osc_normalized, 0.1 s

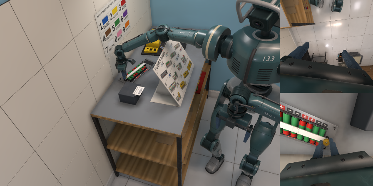R 255 -756 48, 0 0 -100, 82 57 0, 21. L 411 67 223, 0 0 -100, 0 100 0, 110. Base. Camera 1042 253 1044, -49 -55 -68, -66 74 -13

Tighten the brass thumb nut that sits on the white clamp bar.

[0.000, 0.000, 0.000, 0.000, 0.000, 0.000, 0.73, 0.000, 0.000, 0.000, 0.000, 0.000, 0.000, -1.00, 0.000, 0.000, 0.000]
